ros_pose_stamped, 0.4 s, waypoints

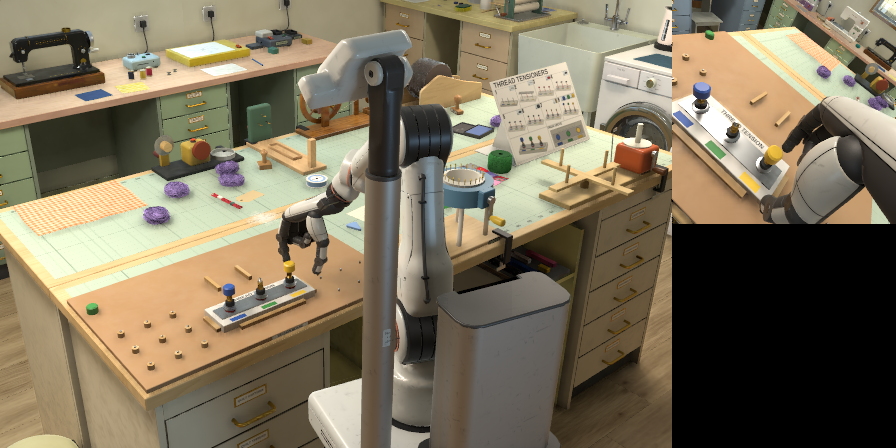R 569 38 107, -6 11 -99, 88 48 0, 46, tips 21 20 176, 21 114 178, 9 61 105, -14 57 94, -30 55 84. Base. Camera -973 645 1042, 81 -37 -45, -41 -91 0
pose: {position: {x: 0.5691, y: 0.0378, z: 0.1074}, orientation: {x: -0.511, y: -0.858, z: -0.033, w: 0.052}}
gripper: {position: 0.0464}
thumb: {thumb_x: 0.0213, thumb_y: 0.0198, thumb_z: 0.1762}
index: {index_x: 0.0211, index_y: 0.1135, index_z: 0.1778}
middle: {middle_x: 0.0092, middle_y: 0.0613, middle_z: 0.1048}
ring: {ring_x: -0.0140, ring_y: 0.0572, ring_z: 0.0938}
little: {little_x: -0.0300, little_y: 0.0554, little_z: 0.0842}
base: {forward: 0.0000, left: 0.0000, turn_left: 0.000}

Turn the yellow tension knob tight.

pose: {position: {x: 0.5380, y: 0.0224, z: 0.1065}, orientation: {x: -0.511, y: -0.858, z: -0.033, w: 0.052}}
thumb: {thumb_x: 0.0213, thumb_y: 0.0199, thumb_z: 0.1762}
index: {index_x: 0.0211, index_y: 0.1133, index_z: 0.1778}
middle: {middle_x: 0.0092, middle_y: 0.0617, middle_z: 0.1042}
ring: {ring_x: -0.0141, ring_y: 0.0572, ring_z: 0.0939}
little: {little_x: -0.0297, little_y: 0.0553, little_z: 0.0841}
base: {forward: -0.0001, left: 0.0000, turn_left: 0.000}
